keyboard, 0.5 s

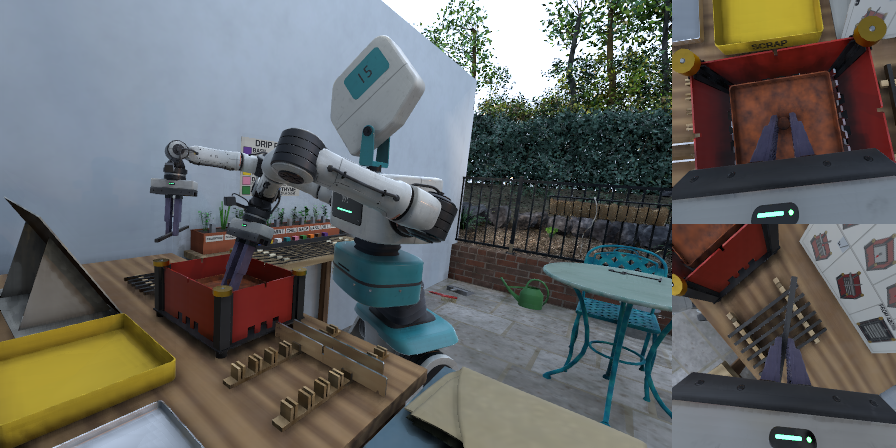R -509 214 1037, 1 99 -14, -99 0 -10, 10. L -248 291 808, -24 92 -30, -78 0 62, 21. Base. Camera 387, 1 14 99, 100 -7 0

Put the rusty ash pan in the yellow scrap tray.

R> x10 L> a13 r89 s16 x21
